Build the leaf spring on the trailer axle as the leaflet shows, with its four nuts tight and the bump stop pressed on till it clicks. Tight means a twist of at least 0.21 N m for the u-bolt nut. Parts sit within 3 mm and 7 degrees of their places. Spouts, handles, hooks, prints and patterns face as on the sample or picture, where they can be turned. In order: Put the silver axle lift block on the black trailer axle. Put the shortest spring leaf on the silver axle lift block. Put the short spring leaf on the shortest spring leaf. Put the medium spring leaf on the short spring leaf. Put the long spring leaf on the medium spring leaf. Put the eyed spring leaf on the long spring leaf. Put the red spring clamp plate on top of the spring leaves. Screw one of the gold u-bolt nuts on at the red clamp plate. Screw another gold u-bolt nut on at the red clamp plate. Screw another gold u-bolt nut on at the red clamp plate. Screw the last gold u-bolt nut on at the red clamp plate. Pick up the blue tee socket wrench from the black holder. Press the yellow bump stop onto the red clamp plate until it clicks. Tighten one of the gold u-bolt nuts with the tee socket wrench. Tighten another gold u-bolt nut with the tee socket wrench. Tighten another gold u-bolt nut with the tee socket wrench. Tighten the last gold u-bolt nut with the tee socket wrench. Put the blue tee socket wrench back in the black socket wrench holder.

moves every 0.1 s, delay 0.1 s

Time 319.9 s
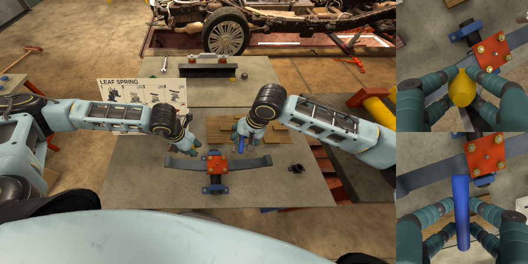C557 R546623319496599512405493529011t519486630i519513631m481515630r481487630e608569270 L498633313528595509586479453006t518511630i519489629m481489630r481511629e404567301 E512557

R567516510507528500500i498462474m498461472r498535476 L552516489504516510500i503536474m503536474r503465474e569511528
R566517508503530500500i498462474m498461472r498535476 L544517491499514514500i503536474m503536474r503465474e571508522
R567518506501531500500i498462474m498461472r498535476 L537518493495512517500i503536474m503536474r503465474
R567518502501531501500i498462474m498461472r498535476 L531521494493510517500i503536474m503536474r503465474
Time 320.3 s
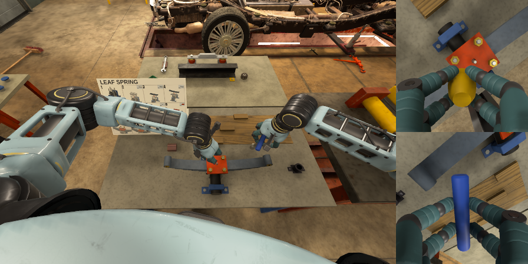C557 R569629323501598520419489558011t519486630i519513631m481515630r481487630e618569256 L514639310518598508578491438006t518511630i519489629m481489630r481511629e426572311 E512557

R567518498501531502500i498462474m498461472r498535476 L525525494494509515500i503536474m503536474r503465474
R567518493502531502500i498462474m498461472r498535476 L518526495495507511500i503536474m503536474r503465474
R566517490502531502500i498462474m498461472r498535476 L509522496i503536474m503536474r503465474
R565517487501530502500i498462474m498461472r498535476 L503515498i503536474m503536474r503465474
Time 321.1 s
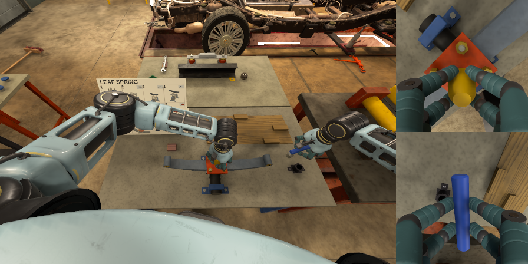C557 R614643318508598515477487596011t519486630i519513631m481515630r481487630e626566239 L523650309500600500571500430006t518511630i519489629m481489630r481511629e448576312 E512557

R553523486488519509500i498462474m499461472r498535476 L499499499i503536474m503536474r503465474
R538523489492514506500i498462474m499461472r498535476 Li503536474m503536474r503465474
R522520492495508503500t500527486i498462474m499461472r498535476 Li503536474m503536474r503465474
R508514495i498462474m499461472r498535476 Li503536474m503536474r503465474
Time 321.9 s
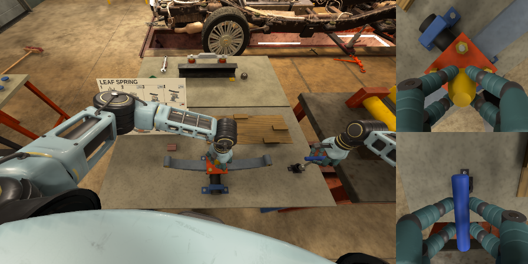C557 R632654313500600500500500600011t519486630i519513631m481515630r481487630e623570242 L523650309500600500571500430006t518511630i519489629m481489630r481511629e448576312 E512557

Ri499462474m499461472r499535476 Li503536474m503536474r503465474
Ri499462474m499461472r499535476 Li503536474m503536474r503465474
Ri499462474m499461472r499535476 Li503536474m503536474r503465474
R497498499i499462474m499461472r499535476 L497500499i503536474m503536474r503465474
R496498500i499462474m499461472r499535476 L496500500i503536474m503536474r503465474
Ri499462474m499461472r499535476 Li503536474m503536474r503465474
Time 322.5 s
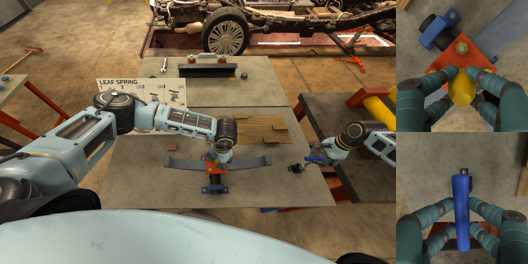C557 R632654313500600501500499600011t519486630i519513631m481515630r481487630e623570242 L523650309500600500571500430006t518511630i519489629m481489630r481511629e448576312 E512557

Ri499462474m499461472r499536476 Li503536474m503536474r503465474
R498497499i499462474m499461472r499536476 L498499499i503536474m503536474r503465474
Ri499462474m499461472r499536476 Li503536474m503536474r503465474
Ri499462474m499461472r499535476 Li503536474m503536474r503465474
Ri499462474m499461472r499536476 Li503536474m503536474r503465474
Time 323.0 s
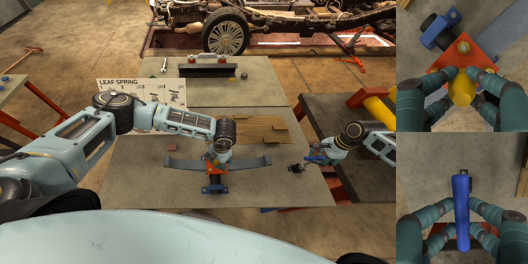C557 R632654313500600501500499600011t519486630i519513631m481515630r481487630e623569242 L522650309500600500571500430006t518511630i519489629m481489630r481511629e447576312 E512557

Ri499462474m499461472r499536476 L499501499501500500500i503536474m503536474r503465474
Ri499462473m499461472r499536475 L499503499502500500500i503536474m503536474r503465474
Ri499462473m499461472r499536475 L499505499i503536474m503536474r503465474
Ri499462473m499461472r499536475 L498506499502500499500i503536474m503536474r503465474
Ri499462473m499461472r499536475 L498507499i503536474m503536474r503465474
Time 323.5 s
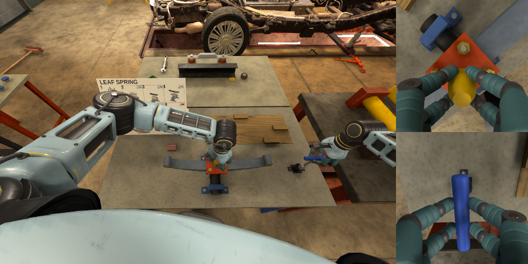C557 R632654313500600501500499600011t519486630i519513631m481515630r481487630e623569242 L522651309500600501571501430006t518511630i519489629m481489630r481511629e448576312 E512557

Ri499462473m499461472r499536475 L498507499i503536474m503536474r503465474
Ri499462473m499461472r499536475 L498507499500500500500i503536474m503536474r503465474
Ri499462473m499461472r499536475 L499507499i503536474m503536474r503465474
Ri499462473m499461472r499536475 L499507499i503536474m503536474r503465474
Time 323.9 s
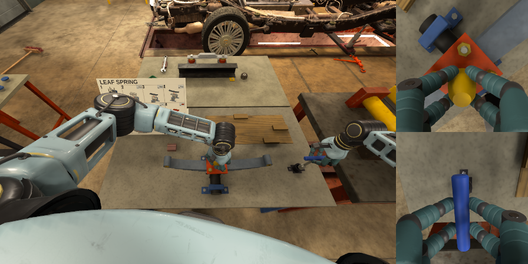C557 R632654313500600501500499600011t519486630i519513631m481515630r481487630e623569242 L522653309501600502571501430006t518511630i519489629m481489630r481511629e448577312 E512557

Ri499462473m499461472r499536475 L498507499i503536474m503536474r503465474
Ri499462473m499461472r499536475 L498506499i503536474m503536474r503465474
Ri499462473m499461472r499536475 L498506499i503536474m503536474r503465474
Ri499462473m499461472r499536475 L498508499i503536474m503536474r503465474
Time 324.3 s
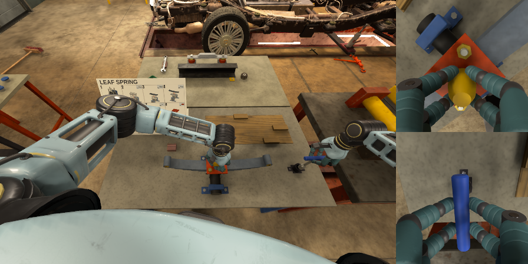C557 R632654313500600501500499600011t519486630i519513631m481515630r481487630e623569242 L522656309500600502571501430006t518511630i519489629m481489630r481511629e448578311 E512557

L498510499i503536474m503536474r503465474
L498511499i503536474m503536474r503465474
L498513499t500475485i500536475r500466476
L498516499
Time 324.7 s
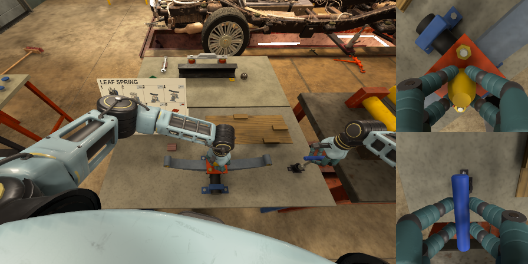C557 R632654314500600501500499600011t519486630i519513631m481515630r481487630e623570243 L522656310501600502571501430006t519511630i519488629m481489630r481511629e449579312 E512557

L498518499
L498520499
L499500500
L500500501500500500500
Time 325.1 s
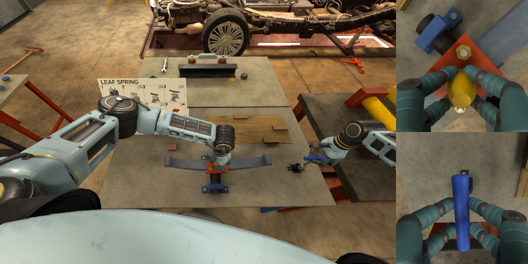C557 R632654314500600501500499600011t519486630i519513631m481515630r481487630e624570244 L523657310501600503571501430005t520509629i519488629m481490629r481511628e450579312 E512557

hold
hold
hold
L500502501
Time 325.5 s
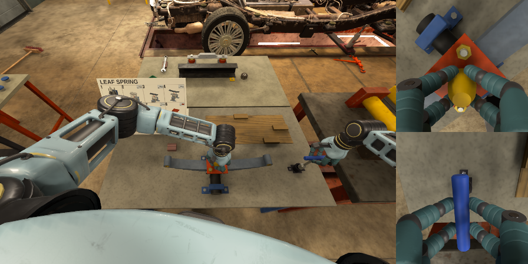C557 R632654314500600501500499600011t519486630i519513631m481515630r481487630e624570243 L523656309500600502571502430005t520510629i519488629m481490629r481511628e449579312 E512557

R499499501
R499500503
R500501504
R500502503
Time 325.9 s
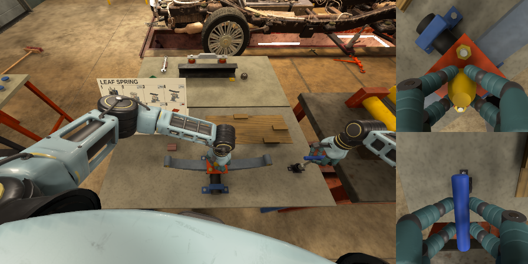C557 R632654314500600501500499600011t519486630i519513631m481515630r481487630e624570243 L523656310500600502571502430005t520510629i519488629m481490629r481511628e449579312 E512557

R499503502
R499504500
R499505500
R499506499
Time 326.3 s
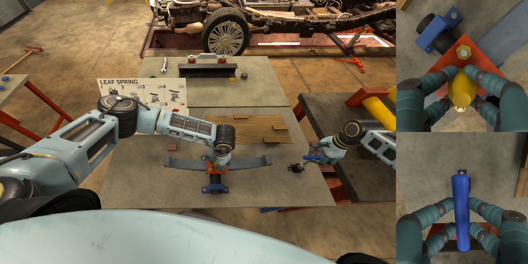C557 R632655315500600501500499600011t519486630i519513631m481515630r481487630e623571244 L523656310500600502571502430005t520510629i519488629m481490629r481511628e449579312 E512557

R499506499
R499506500
R499508499
R499499500 L499500500500500500500
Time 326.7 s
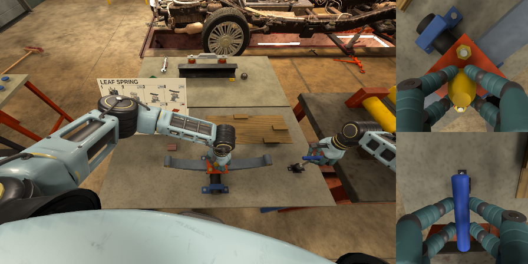C557 R633657315500600501500499600011t519486630i519513631m481515630r481487630e623571245 L523656310500600502571502430005t520510629i519488629m481490629r481511628e450579312 E512557

hold
R500499500
hold
hold
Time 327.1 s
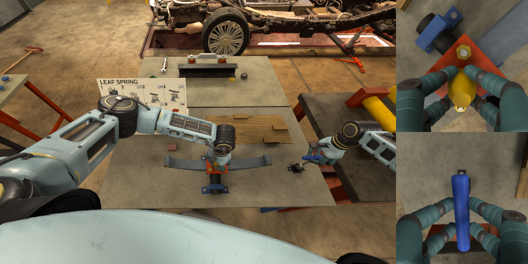C557 R632657315500600501500499600011t519486630i519513631m481515630r481487630e622571245 L522656309500600502571502430005t520510629i519488629m481490629r481511628e449578311 E512557

hold
R498491499
R498487499
R499488499
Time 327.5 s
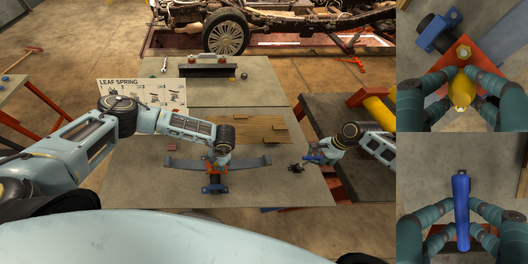C557 R632656315500600501500499600011t519486630i519513631m481515630r481487630e622571244 L522656309500600502571502430005t520510629i519488629m481490629r481511629e449578311 E512557

hold
hold
hold
hold
hold
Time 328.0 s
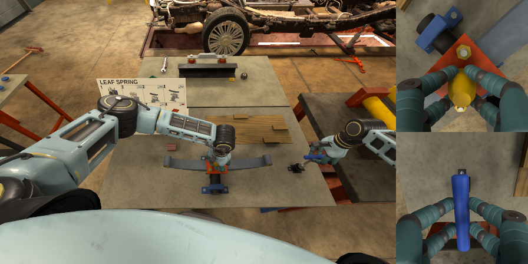C557 R632654315500600501500499600011t519486630i519513631m481515630r481487630e623570243 L522656309500600502571502430005t520510629i519488629m481490629r481511629e449578311 E512557

R498500500
R498501500
R498503500t500526487i499462473m499461472r499536475
R499504500
R499505499
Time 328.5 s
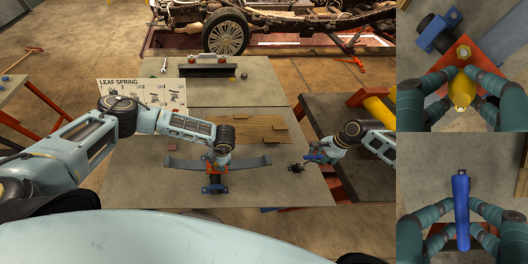C557 R632655315500600501500499600011t519486630i519513631m481515630r481487630e623570244 L522656309500600502571502430005t520510629i519488629m481490629r481511629e449578311 E512557

R499505499
R499505499
R499505499
R499506499
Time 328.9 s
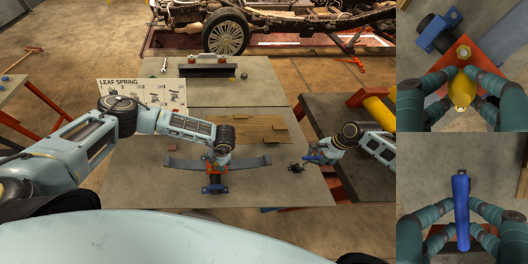C557 R632657315500600501500499600012t519486630i519513631m481515630r481487630e622571244 L522656309500600502571502430005t520510629i519488629m481490629r481511629e449578311 E512557

R498506499
R498506499
R498506499
R499505500
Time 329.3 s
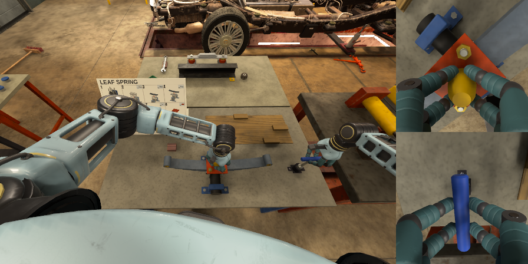C557 R632659315500600501500499600012t519486630i519513631m481515630r481487630e622573245 L522656309500600502571502430005t520510629i519488629m481490629r481511629e449578311 E512557

R499505500
R499505499
R499506499
R498505499
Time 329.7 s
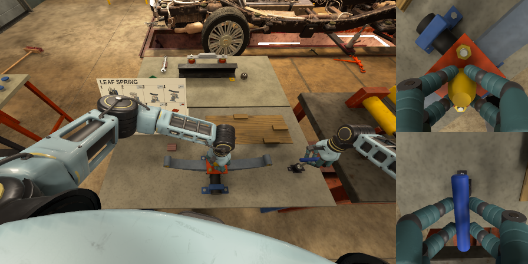C557 R632662315500600501500499600012t519486630i519513631m481515630r481487630e621574246 L522656309500600502571502430005t520510629i519488629m481490629r481511629e449578311 E512557

hold
hold
R499499499
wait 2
Rt500524489i499465477m499464476r499533478 L499499500t499479488i500533479m500532478r500468480
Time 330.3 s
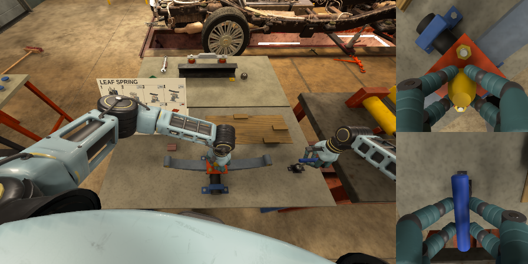C557 R632663315500600501500499600012t519485631i519513631m481515630r481487630e621574246 L522656309500600502571502430006t520510629i519488630m481490629r481511629e449578311 E512557

Rt500511496i500482492m500482492r500517492 Lt499490495i500516492m500516492r500484492
R499498500t500499500i500501500m500501500r500499500 Lt500501500i500499500m500499500r500501500
R499497500t500498500i500503500m500503500r500498500 L499498500t500502500i500498500m500498500r500502500
Rt500496500i500504500m500504500r500496500 Lt500503500i500496500m500496500r500504500
R499497499t500494500i500507500m500506500r500493500 L499497500t499508500i500492500m500491500r500508500
R499493499m500506500 L499492500t499510501i500490501m500489501r500511501
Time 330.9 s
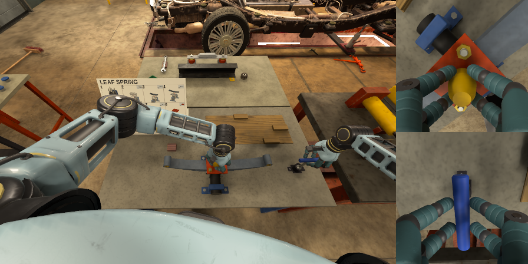C557 R632663315500600501500499600020t518482631i519517631m481519630r481483630e621574246 L522656309500600502571502430013t520514629i519485630m481487630r481515629e449578311 E512557

R498487499m500502501 L500484499t498511501i500491501m500488501r500512502
R498476498501500499500 L500474498t499505501i500497501m500495501r500505502
R497466497503500498500 L499465498500500499500t500501501m500499501r500500501
R495462492508500494500r500499501 L496457494502500495500
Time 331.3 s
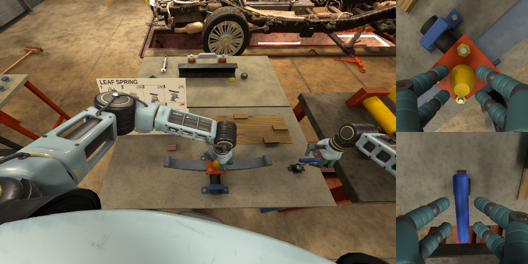C557 R632658314501600501500499600029t518478631i519523631m481522631r481478630e622573244 L523650309500600502571501430032t519525631i519476631m481476631r481526631e448576312 E512557

R492464487512500490500 L494454488504500489500t500499500m500501500r500498500
R486472478515500488500m500501500 L490462478504500484500
R481482471515500488500 L486474468503501480500
R474496463512500490500 L482491457498501481500
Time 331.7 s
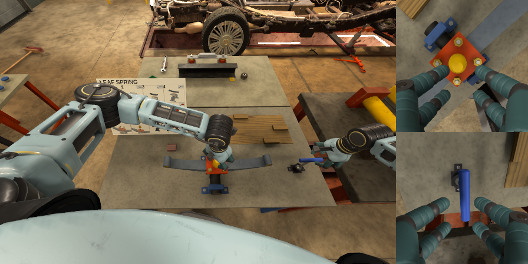C557 R630647310512598515499485599029t518478631i519523631m481522631r481477631e626565233 L521636305513599506571495430030t519523631i519477631m481477631r481523631e440571314 E512557

R470509457508500493500 L479507448492501485500
R468520454504499499500 L479520444488501494500
R470526454500499504500 L479529443486502502500
R473528457500499506500 L481532445488502505500
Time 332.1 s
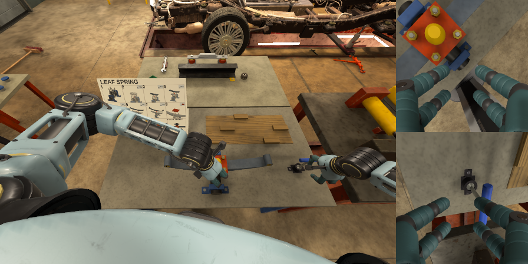C557 R621650297519595524498476597029t518477631i519523631m481523631r481477631e629559221 L515639289528596499568479430030t519523631i519477631m481477631r481523631e428575311 E512557

R477527462 L482532450491502504500
R482521471502500502500 L486525461494501502500
R487514480 L489518473496500500500
R491508488 L493510485498500499500
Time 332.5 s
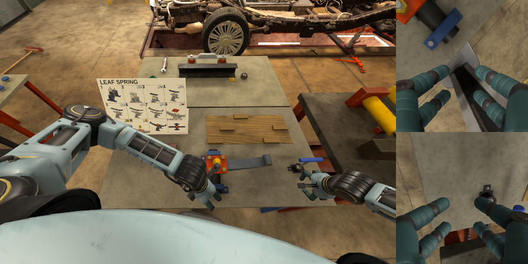C557 R613659285515596525498475597029t518477631i519523631m481523631r481477631e628557217 L510649273524596488568475431030t519523631i519477631m481477631r481523631e426582307 E512557

hold
hold
hold
hold
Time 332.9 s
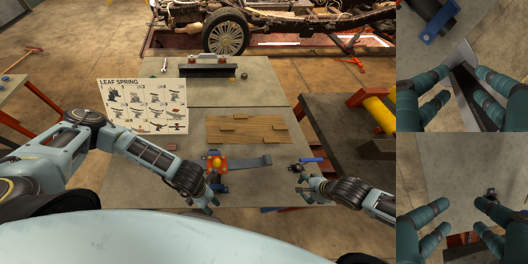C557 R612660283515596525498474597029t518477631i519523631m481523631r481477631e628558217 L509651270524596487568474431030t519523631i519477631m481477631r481523631e426584306 E512557

hold
hold
hold
hold
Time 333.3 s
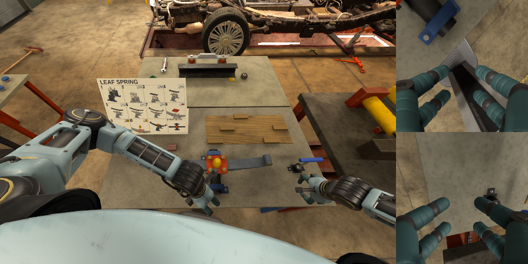C557 R612660283515596525498475597029t518477631i519523631m481523631r481477631e628558217 L509651270524596487568474431030t519523631i519477631m481477631r481523631e426584306 E512557

hold
hold
hold
hold
